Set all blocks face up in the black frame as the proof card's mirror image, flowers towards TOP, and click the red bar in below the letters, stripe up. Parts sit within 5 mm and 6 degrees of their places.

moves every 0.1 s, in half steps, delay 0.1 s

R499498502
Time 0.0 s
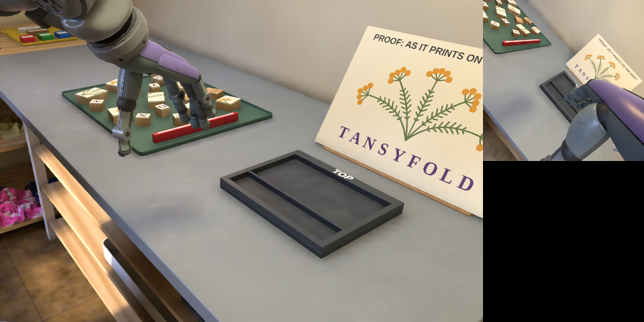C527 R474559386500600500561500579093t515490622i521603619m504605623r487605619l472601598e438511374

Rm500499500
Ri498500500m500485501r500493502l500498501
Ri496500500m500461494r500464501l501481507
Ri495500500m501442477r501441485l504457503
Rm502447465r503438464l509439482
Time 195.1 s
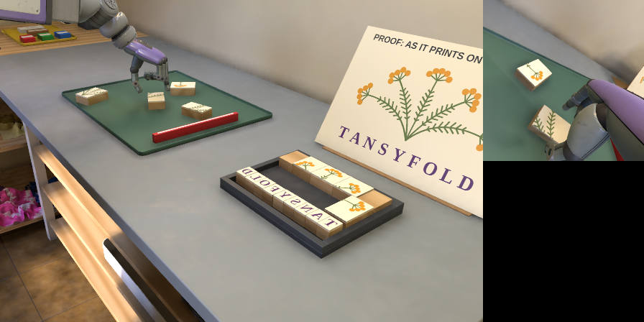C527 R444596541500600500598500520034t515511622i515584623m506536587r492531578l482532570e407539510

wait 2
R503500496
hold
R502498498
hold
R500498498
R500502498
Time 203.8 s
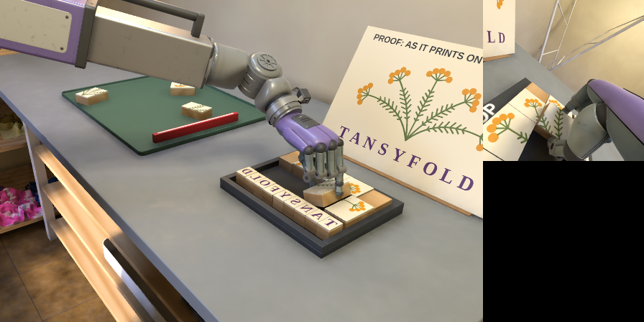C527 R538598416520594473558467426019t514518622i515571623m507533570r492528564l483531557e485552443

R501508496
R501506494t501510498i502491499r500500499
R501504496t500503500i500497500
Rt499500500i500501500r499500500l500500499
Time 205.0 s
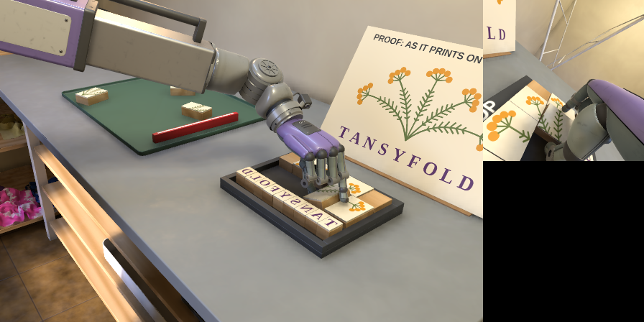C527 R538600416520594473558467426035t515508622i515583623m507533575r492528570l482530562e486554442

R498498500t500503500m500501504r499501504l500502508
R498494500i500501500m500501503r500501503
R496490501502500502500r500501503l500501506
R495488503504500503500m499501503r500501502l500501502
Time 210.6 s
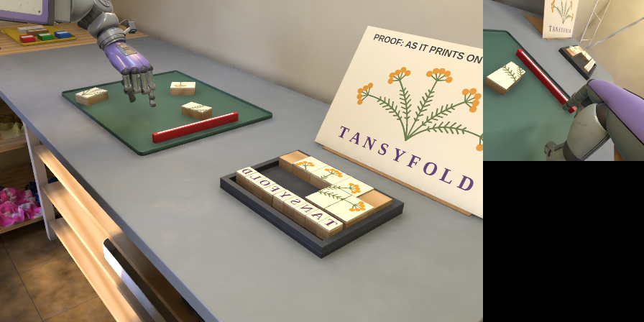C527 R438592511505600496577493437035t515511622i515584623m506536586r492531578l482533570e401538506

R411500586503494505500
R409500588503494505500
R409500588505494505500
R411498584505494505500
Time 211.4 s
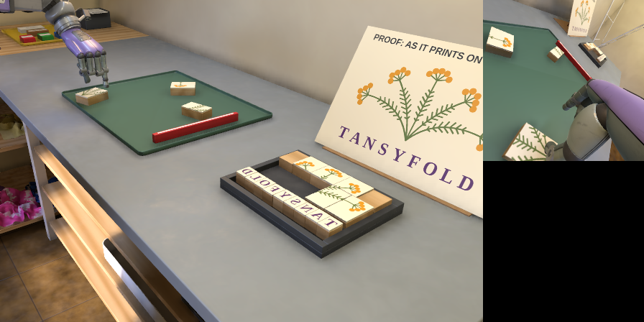C527 R404593544501600499582499443035t515511622i515584623m506536586r492531578l482533570e375537532

R474516527
R485514515
R493508505
R498502500
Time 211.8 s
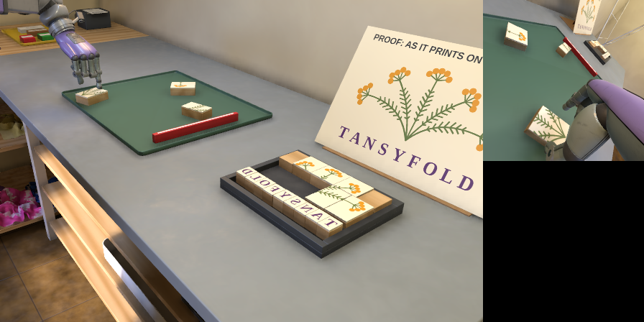C527 R400596548500600500583500444035t515511622i515584623m506536586r492531578l482533570e372540536

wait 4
R502498498
hold
hold
hold
R502510498t500499500i500501500
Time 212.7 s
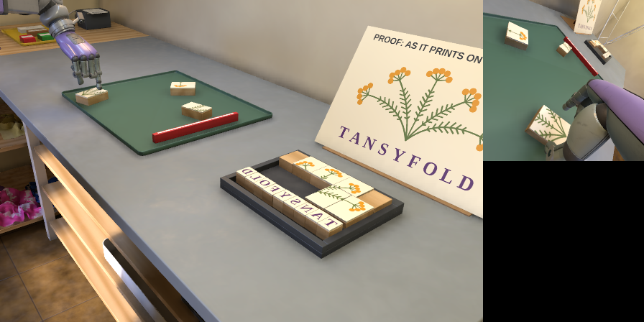C527 R400596548500600500583500444035t515511622i515584623m506536586r492531578l482533570e372540536

R504522499
R504526499
R502524498t500501500i500498500
R500518498t500505500i500495500
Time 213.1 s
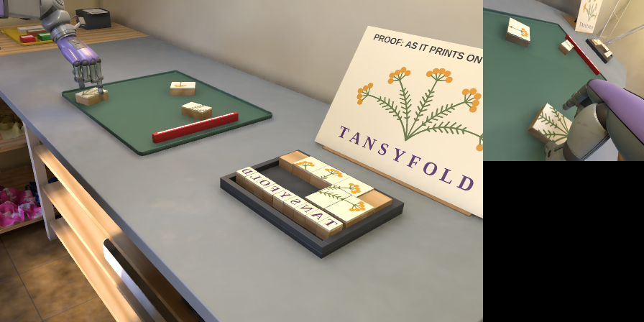C527 R401600548500600500583500444036t515510622i515585623m506536586r492531578l482533570e373544536

R500512498t500508500i500492500
R500506498t500510500
Ri500494500
Rt500496500i500497500
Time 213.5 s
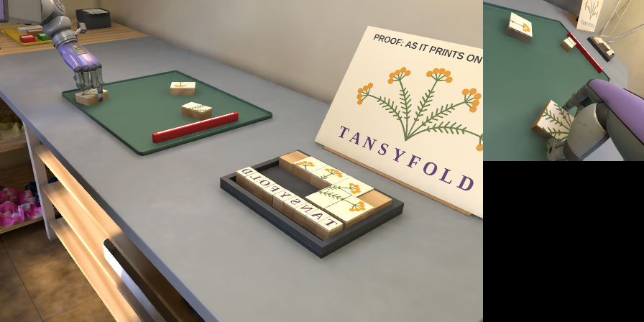C527 R401603548500600500583500444026t515516622i515578623m506536586r492531578l482533570e373546536

Rt500500499i500492500m500499498r500500498l501500499
Rt501506499i501488500m500498496r500499496l501499496
Rt501510498i501489499m500498496l502499496
R500498500t501514498i501486498m500498496r500499496l502499496
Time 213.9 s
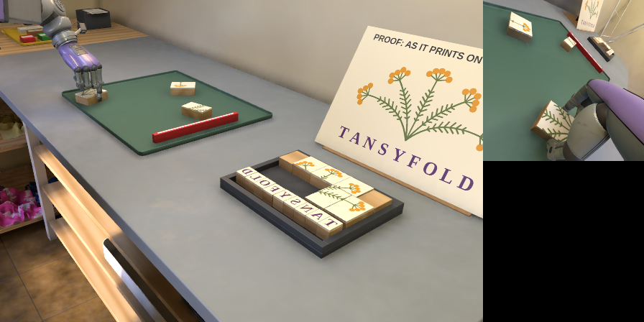C527 R401603548500600500583500444025t515515622i515575623m506535584r492531576l482532568e373546536

R500496500t501517497i501485498m500498496r500499496l502500496
R500490498m500499496r500499496l501499496
R500480498t501515497m500499496r500499496l501499496
R501472496t501514498i502484498m500499496r500499496l500499496
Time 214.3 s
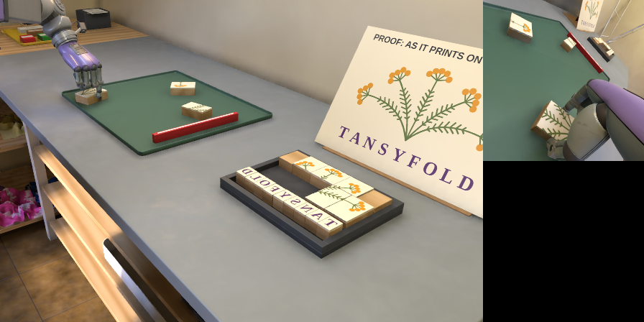C527 R401602548500600500583500444023t515516622i515575623m506533579r492530572l484531563e373544536

R506464493m500499496r500499496
R513460488498502500500m500499496r500499496l500500497
R528464475m500499496r500499496
R543470458498502498500
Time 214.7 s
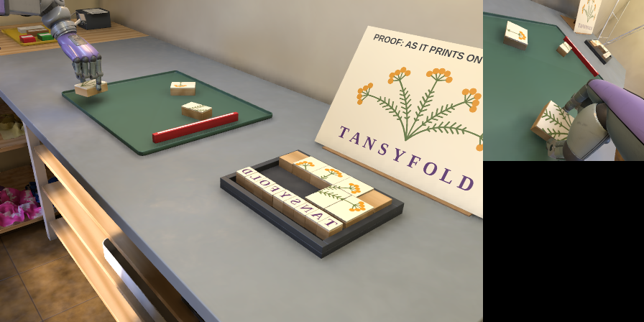C527 R403594547500600500582500443023t515515622i515575623m507532575r492528568l483530558e375538534

R562474437499504496500i501485498m500500497r500500497l500501499
R579476424497506495500
R591484412495508495500
R594494409495508493500m500501498r500501498
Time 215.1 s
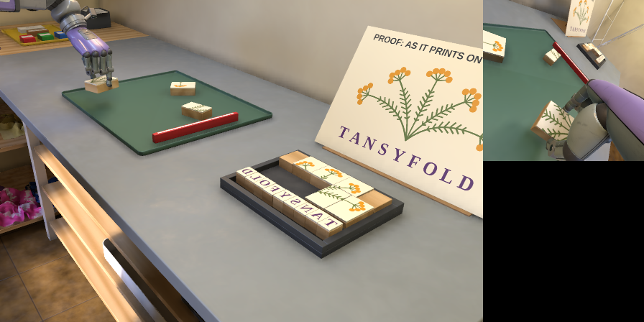C527 R416590533502600498581497441023t515515622i515575623m507532571r492528565l483531557e387535522

R596498407495506493500
R596498407495506493500
R596500407495506493500
R599500406495508493500
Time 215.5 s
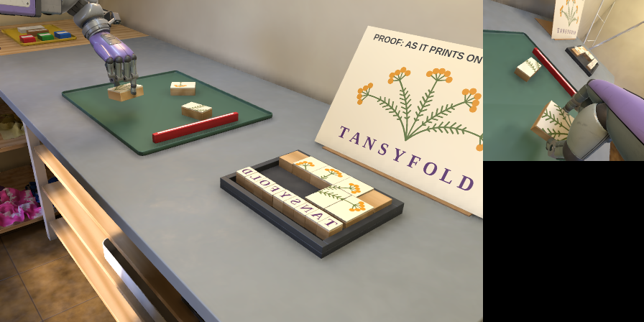C527 R436589514506600495577493437023t515515622i514575623m507533570r492529565l483531556e402536507

R597498405495508493500
R597498405495508493500
R597500405493506493500
R599500406493506493500t500515497r500500498
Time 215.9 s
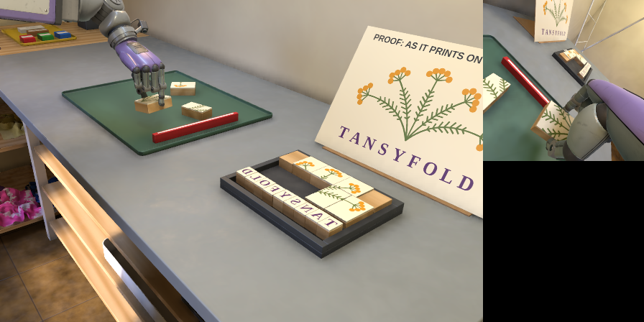C527 R457589495509599492574488433023t515515622i514575623m507533570r492529565l483531556e417537493

R596498407495506493500
R598498408495508493500
R598500408493508493500
R596500407493506493500
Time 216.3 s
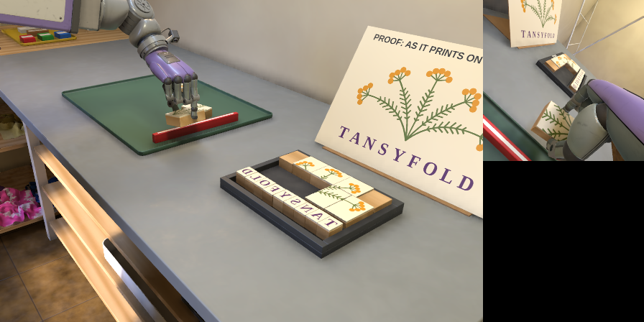C527 R477589476512599488570483430023t515515622i514575623m507533570r492529564l483531556e433538481

R596500407495506493500
R599500406495506493500
R598500408493508494500
R596500407493508494500
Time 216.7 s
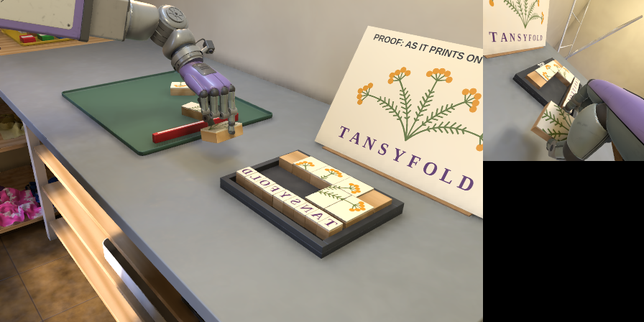C527 R497590457514598484566479428023t515515622i514575623m507533570r492529564l483531556e450540468

R598498408495506493500
R596498409495506493500
R588500418493506494500
R576500428495506495500
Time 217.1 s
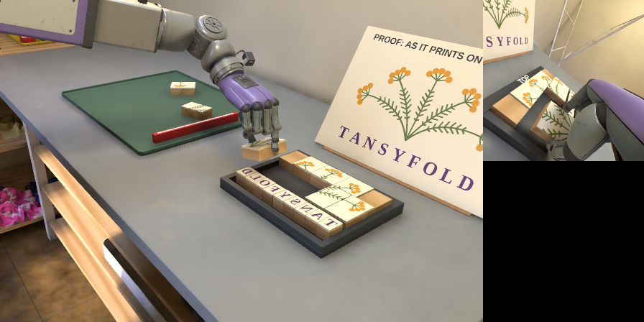C527 R517589438516597480562474426023t514515622i514575623m507533570r492529564l483531556e468542456

R558500445497504495500
R543502458497502495500
R530506473
R517510485498502498500
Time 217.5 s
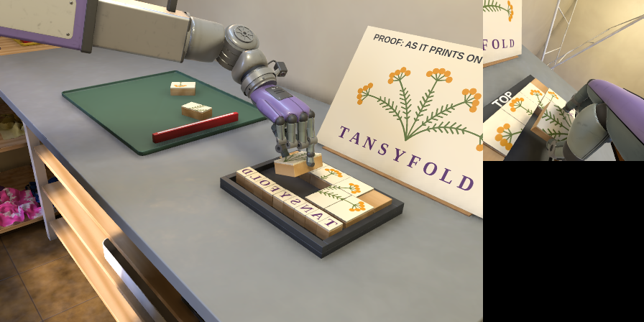C527 R528590427518596477559471425023t514515622i514575623m507533570r492529564l483531556e477544450

hold
R500502498
hold
hold
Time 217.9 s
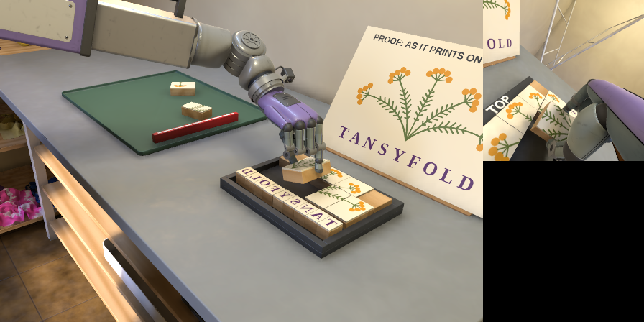C527 R530591426518595477558470424023t514515622i514575623m507533570r492529564l483531556e478545449

hold
hold
hold
R496498499
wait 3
R500500498
R500506498500498500500
